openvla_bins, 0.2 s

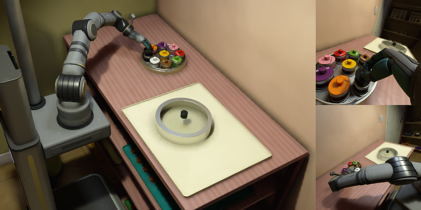R -46 -292 1875, 51 48 71, 55 45 -70, 10, tips 13 26 105, 17 48 105, 4 48 106. Base. Camera 1141, 5 -74 -67

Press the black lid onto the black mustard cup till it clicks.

128 130 130 128 128 128 0 128 128 128 128 128 128 128 128 128 128 128 128
